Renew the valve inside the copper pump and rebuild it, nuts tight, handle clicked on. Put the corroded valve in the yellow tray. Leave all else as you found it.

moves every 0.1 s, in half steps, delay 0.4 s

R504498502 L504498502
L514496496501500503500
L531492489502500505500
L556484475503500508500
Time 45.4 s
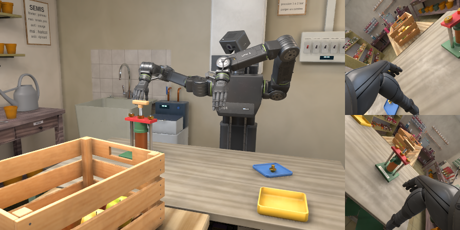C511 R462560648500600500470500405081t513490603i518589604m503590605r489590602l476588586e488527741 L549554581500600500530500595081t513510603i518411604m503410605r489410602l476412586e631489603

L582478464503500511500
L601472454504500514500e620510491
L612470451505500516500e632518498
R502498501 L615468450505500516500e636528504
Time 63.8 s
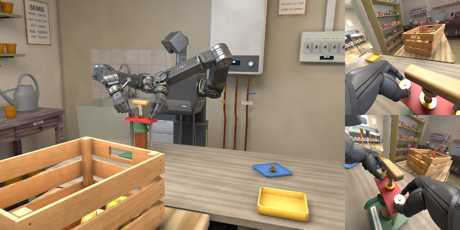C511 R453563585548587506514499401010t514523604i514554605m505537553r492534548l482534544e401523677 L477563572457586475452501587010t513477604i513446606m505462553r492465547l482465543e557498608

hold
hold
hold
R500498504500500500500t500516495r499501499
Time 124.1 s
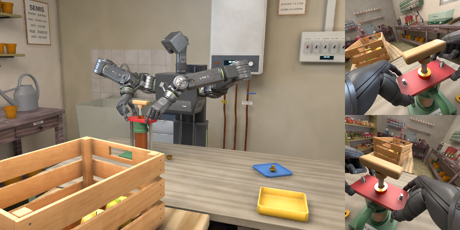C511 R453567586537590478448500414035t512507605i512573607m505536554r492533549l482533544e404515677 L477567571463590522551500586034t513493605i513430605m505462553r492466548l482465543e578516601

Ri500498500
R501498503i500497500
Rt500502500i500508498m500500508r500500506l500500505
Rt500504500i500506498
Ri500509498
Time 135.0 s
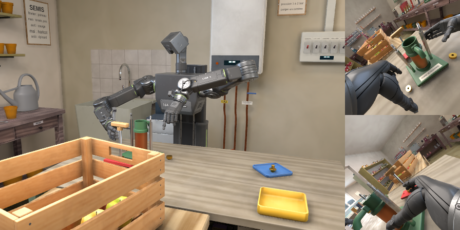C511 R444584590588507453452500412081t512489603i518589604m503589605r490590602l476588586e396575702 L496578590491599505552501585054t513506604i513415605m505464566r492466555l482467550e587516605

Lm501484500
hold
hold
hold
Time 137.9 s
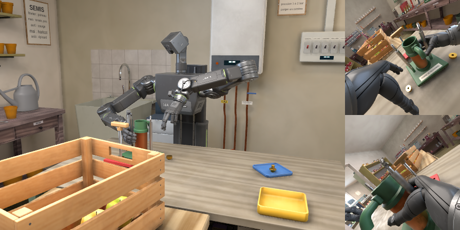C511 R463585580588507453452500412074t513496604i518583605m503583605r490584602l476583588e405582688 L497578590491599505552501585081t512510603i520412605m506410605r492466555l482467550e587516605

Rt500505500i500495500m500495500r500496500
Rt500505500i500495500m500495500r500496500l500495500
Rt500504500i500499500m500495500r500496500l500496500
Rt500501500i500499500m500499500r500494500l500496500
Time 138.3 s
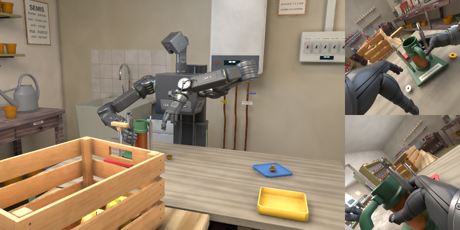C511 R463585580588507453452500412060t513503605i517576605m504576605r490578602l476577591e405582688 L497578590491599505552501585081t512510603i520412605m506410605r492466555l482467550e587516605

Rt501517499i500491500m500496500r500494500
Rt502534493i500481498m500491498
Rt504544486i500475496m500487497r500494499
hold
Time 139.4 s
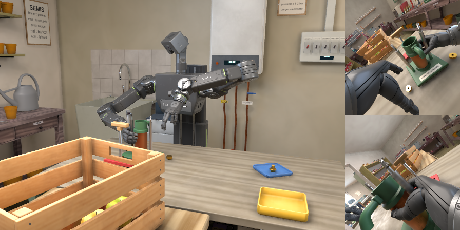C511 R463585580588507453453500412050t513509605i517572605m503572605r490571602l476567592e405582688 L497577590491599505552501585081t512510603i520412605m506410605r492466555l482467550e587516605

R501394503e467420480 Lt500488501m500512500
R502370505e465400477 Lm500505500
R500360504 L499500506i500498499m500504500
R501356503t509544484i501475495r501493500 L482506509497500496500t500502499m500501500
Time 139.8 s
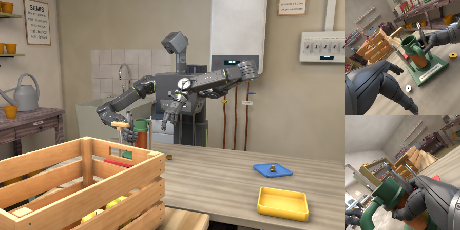C511 R463582579588507452452501412050t511509605i516571605m503572605r489571602l476567592e404581688 L496578590491599505552500585078t512507604i520418606m506415605r492466555l482467550e587516605

R498358504 L461516513497500494500t500498501i500504500m500506500r500500499
R489362508 L430528522492500489500t500501500i500500499m500501500r500499500e391482474
R474374516 L404538524490500485500t500497500i500501500m500502500r500499500e357484474
R438410531t509544484l499498500 L387538508487500482500t501485499i500504500m500507499r500500498l500500498e338490482
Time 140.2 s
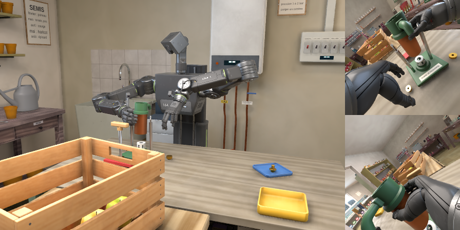C511 R463561579588507452452500412050t509509604i516571605m503572605r489571602l476568592e398566685 L496578590491599505552501585060t513496605i520423606m506424605r492466555l482467550e587516605

R406450545 L384534484485500481500t501472496i499513500m499513497e342504491
R382484553 L396520448484500483500t500503499i500501500m500497500r500500501l500500501e369512499
R378504555 L417512427486500484500t499510500i500498500m500494501r500500502l500500501e399518503
R390534550 L448518432489500490500t499518501i501493500m500490502e431524502
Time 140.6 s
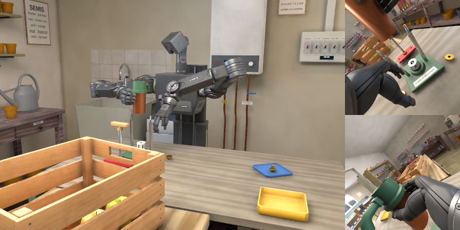C511 R461539580588507453452501412050t510509604i517571605m503572605r490571602l477568592e395546684 L484583592498600501552500585057t513495605i520424605m506427605r492466555l482467550e572513601

R411564541 L472526454492500494500m500496500
R442598528 L492522477
R472618515 L500512491
R492630507
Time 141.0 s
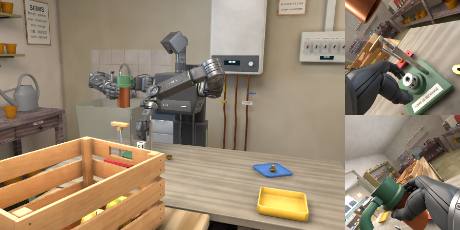C511 R441536589588507453452500412050t512509605i517571605m503571605r490571602l476567592e390535699 L467587583510599493552501585050t513491605i520428606m505428605r492466555l482467550e548514600

R503632504
R505634503
R505630503t508544484i499474495l500498500
R504624502
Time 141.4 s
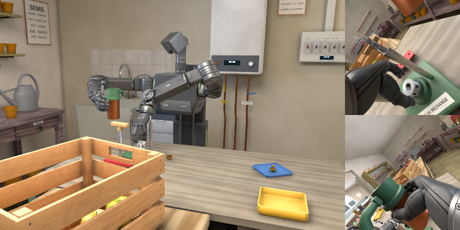C511 R430553593588507453453500412050t512509605i517571605m503571605r490571602l476567592e388540707 L464591579512599491552502585058t512496605i520426606m505425605r492466556l482467550e542517600

R504614502
R504588502
R505560503l500501500
R505530503
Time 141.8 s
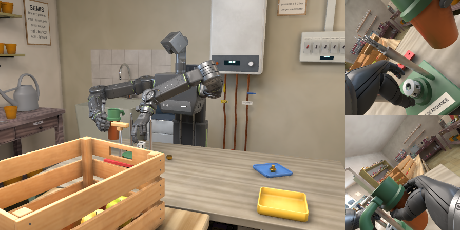C511 R430577593588507453453500412050t512509605i516571605m503571605r490571602l476566592e389556706 L464591579512599490552502585058t512496605i520426606m505425605r492466556l482467550e542517600

hold
Rl501498500
hold
hold
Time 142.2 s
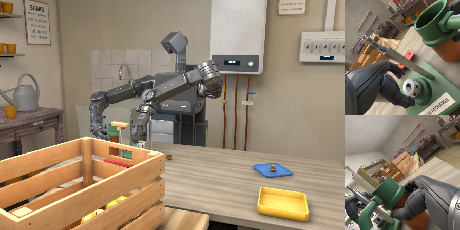C511 R430593593588507453453500412050t513509605i516571605m502571605r489570602l476566592e392566704 L464591579512599490552502585058t512496605i520426606m505425605r492466556l482467550e542517600

hold
hold
Rt505544484i501474495r500494500l500501500 L504498500
hold
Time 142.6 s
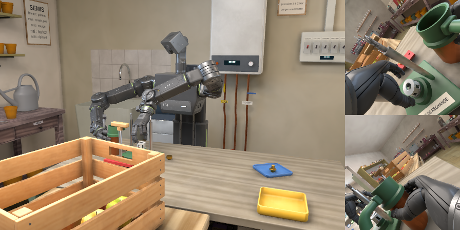C511 R431594593588507453453500412050t514509605i516571605m503571605r490570602l476566592e392567704 L465591579512599490552502585058t512496605i520426606m505425605r492466556l482467550e542517600

hold
Rl501498500
hold
hold
R502498501t503524496i500487499m500493499r500497500l500499500 L502510501t500498499i500503499m500505500
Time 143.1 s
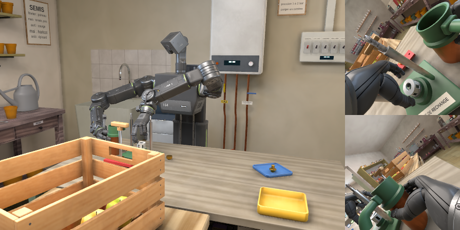C511 R431594593588507453452500412050t513509605i517571605m503571605r490571602l476567592e392567703 L465591579512599490552502585058t512496605i520426606m505425605r492466556l482467550e542517600

Rt499500500i500500501m500499500r500500501l500501500 L502522501
Rt500499500i500501500m500501500r500501500l500502500 L502532501t500497500i500504500m500505500
Rt500499500i500502500m500502500r500502500l500503500 L504532502t500495500i500506500m500505500
Rt501499500i500502500m500502500r500503499l500503500 L504522502t500495500m500505500
Rt501499500i500503500m500503500r500503500l500503500 Li500505500m500505500
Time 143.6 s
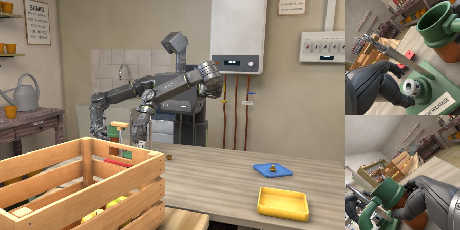C511 R431594593588507453452500412051t513508605i517571606m503571605r490571603l477566592e392567703 L465592579512599490552502585055t512495605i520428605m505428605r492466556l482467550e542517600

Rt501492499i500508500m500508500r500508500l500507500 L502502501t500496500i500505500m500505500
Rt500489499i500512499m500513500r500513500l500510498 Lt500496500i500505500m500505500
Rl500509497 Lt500495500i500505500m500505500
Rt500496500i500504499m500505499r500505499l500507497 Lt500496500i500504500m500505500
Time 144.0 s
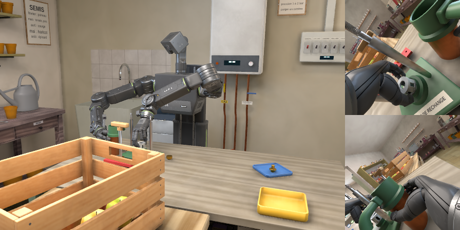C511 R431594593588507453452500412057t513505605i517574606m503574605r490574602l477569592e392567703 L465597579512599490552502585043t512490604i520434605m505434605r492466556l482467550e541521599

Ri500499500m500499500r500499499 Lt500496500i500504500m500505500
Ri500497500m500497500r500497500 Lt500501500i500502500m501500500
Lt500495499m500502499r500500499
Lt501489498i499504499m500504498r500500498l500500498
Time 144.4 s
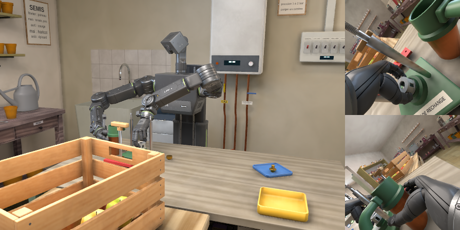C511 R430594593588507453452500412078t513495604i517586605m503586605r489586602l477578590e392567703 L465597579512599490552502585034t513486604i520439605m505440605r492466556l482467550e541521599

Lt501485498i499506499m499507498
Lt501487498r500500497l501500498
Lt501487498i499507499m500508498l501499498
R504498502 Lr500500498
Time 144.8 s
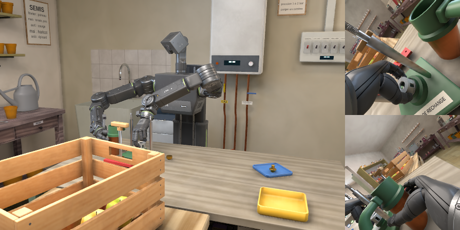C511 R430594593588507453452500412075t513495604i517583605m503583605r490583602l477581589e392567703 L465597579512599490552502585033t513486604i520440605m505440605r492466555l482467550e541521599

R506498501 Lr500500498l500500498
hold
Li499507498r500500498l500500498
hold
Lr500500498l500500498
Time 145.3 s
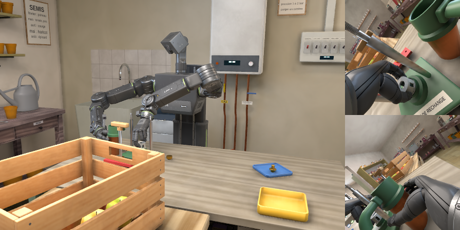C511 R431594593588507453452500412075t513495604i517583605m503583605r490583602l477582589e392567703 L465597579512599490552502585030t513483604i520441606m505441605r492466552l483466546e541521599

hold
L504488502
L504470502r500499499l500499499
L506454506500504500500
L513446514500512500500e527468505
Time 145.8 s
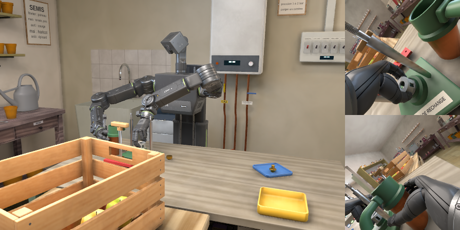C511 R431594593588507453452500412075t513495604i517583605m503583605r490583602l477582589e392567703 L465597579512599490552502585030t513484604i520441605m505441605r492466549l482466544e541521599

L524456524500524500500e542470502
L531478532500534500500t500487498r499499499e553480498
L535496537502540501500e557496494
L536506539502542501500e557500494
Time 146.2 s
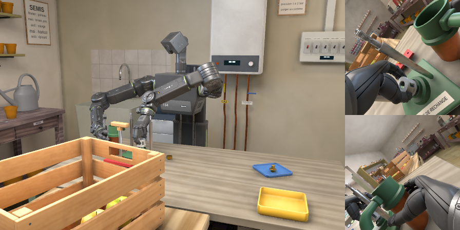C511 R431594593588507453452500412075t513495604i517583605m503583605r490583602l477582589e392567703 L465592579512599490553502585030t513484604i520441605m505441605r492466548l482465543e542519600

L536508539502544501500e556502496
L537510542500544500500
L535510541500544500500
L536510539500542500500
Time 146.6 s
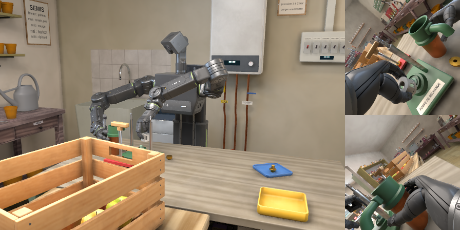C511 R431594593588507453453500412075t513495604i517583605m503583605r490583602l477582589e392567703 L470588584509599488569502572030t512484605i520441605m505441605r491465547l482465543e550515600

L536508539500542500500
L536508539500542500500
L535512541501544498500
L535522541503544499500
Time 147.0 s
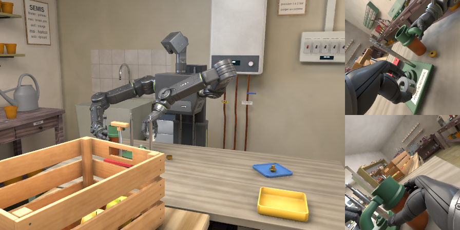C511 R431594593588507453452500412075t513495604i517583605m503583605r490583602l477582589e392567703 L475590591506599486586503552030t512484605i520441605m505441605r491465547l482465543e560515599

L531542535503538499500e535536494
L524568524502526501500
L513576514500514500500
L507568508
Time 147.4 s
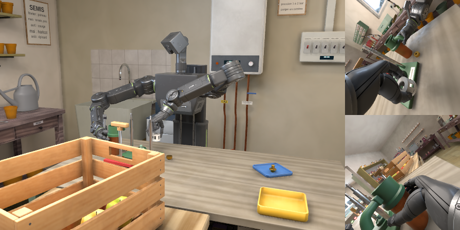C511 R431594593588507453452500412075t513495604i517583605m503583605r490583602l477582589e392567703 L482592599502599484597502525030t512484605i520441605m505441605r491465547l482465543e571517599

L503544504
hold
L502506501
hold
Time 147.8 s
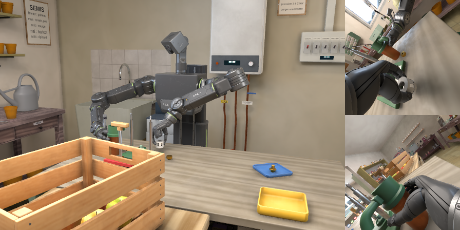C511 R431594593588507453452500412075t513495604i517583605m503583605r490583602l477582589e392567703 L484603602500599485599502513030t512484605i520441605m505441605r491465547l482465543e574525598

hold
Lt501490498i499505499m500505498r500499500
Lt500497500i500502500m500502500
Lt500501500i500499500m500499500r500501500
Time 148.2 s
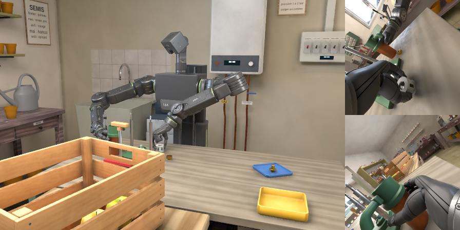C511 R431594593588507453452500412075t513495604i517583605m503583605r490583602l477582589e392567703 L485607602500599485599502513030t512484605i520441605m505441605r491465547l482465543e573529596

Lt500501500i500499500m500499500r500501500
Lt500501500i500498500m500498500
L502496501t500502500i500497500m500497500
L502482501t500505500i500493500m500492500r500500501l500500501
L500462500500498500500t501510500i500489500m500489500l501502502
L494442494499490502500t501507500r500501505l500501503
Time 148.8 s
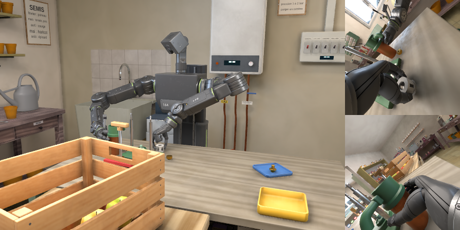C511 R431594593588507453452500412075t513495604i517583605m503583605r490583602l477582589e392567703 L485607602500599485599502513034t512486605i520440605m505439605r491465547l482465543e573529596

L485432485499480502500t501503500r500501504l501502504
L477442474498470504500l500501505e482468504
L472458467498464504500r500500502
L470474464497460505500r500500502
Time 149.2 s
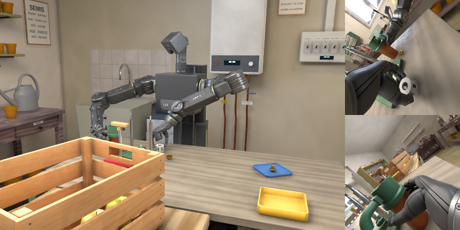C511 R431594593588507453452500412075t513495604i517583605m503583605r490583602l477582589e392567703 L485603601500599485599502513049t512492605i520431605m505431606r491465548l482466544e574527597

L468480463497458505500
L468484463495458504500r500500502
L469484465495458504500
L469484465495458504500l501500501
